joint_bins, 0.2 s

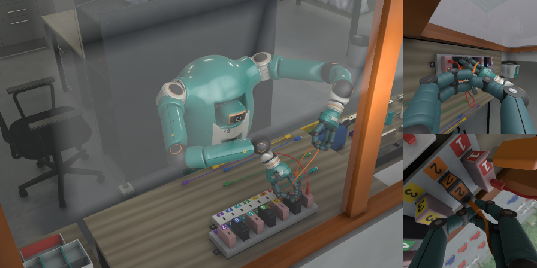R joints 77 44 -49 90 59 -74 3, 627 -80 98, 50 26 -82, 44 75 50, 0, tips 0 2 140, 12 16 147, -12 -4 140. L joints 98 52 -60 76 -69 64 -44, 608 35 258, 24 -66 -71, -5 -74 67, 0, tips 0 7 130, 12 -4 131, -12 -3 131. Torso joints 468. Base. Camera 1545 -1000 1233, -71 43 -55, 53 84 -4

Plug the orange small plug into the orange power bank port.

128 129 127 134 122 128 131 0 128 128 128 128 128 128 128 128 128 128 128 128 129 128 128 128 0 128 128 128 128 128 128 128 128 128 128 128 128 128
